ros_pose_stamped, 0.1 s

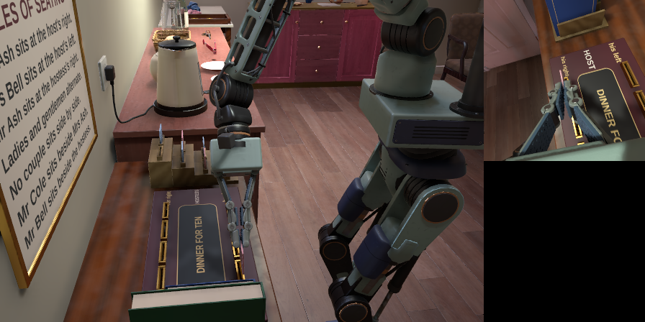R 413 380 11, -9 61 -79, 99 15 0, 2. Base. Camera 400 979 483, 2 -89 -46, -100 -3 1
pose: {position: {x: 0.4131, y: 0.3804, z: 0.0113}, orientation: {x: -0.618, y: -0.715, z: -0.213, w: 0.248}}
gripper: {position: 0.0024}
base: {forward: 0.0000, left: 0.0000, turn_left: 0.000}

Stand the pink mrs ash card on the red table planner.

pose: {position: {x: 0.4140, y: 0.3824, z: 0.0023}, orientation: {x: -0.611, y: -0.720, z: -0.223, w: 0.242}}
gripper: {position: 0.0000}
base: {forward: -0.0003, left: 0.0001, turn_left: 0.000}
